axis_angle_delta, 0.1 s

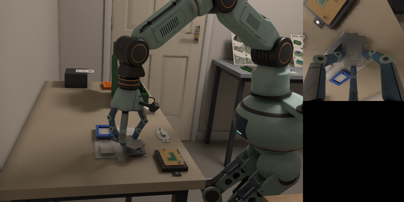R 519 332 60, 1 0 -100, 92 40 1, 49, tips 0 -32 146, 29 17 147, -28 16 146. Camera 519 1129 439, -8 -95 -32, -100 6 8

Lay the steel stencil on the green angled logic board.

position: -2.9 1.1 0.0; rotation: -0.01 0.01 1.00 29.0; gripper: 3.4; thumb: 0.0 0.5 -0.1; index: -0.7 -0.4 -0.2; middle: 0.6 -0.3 -0.2
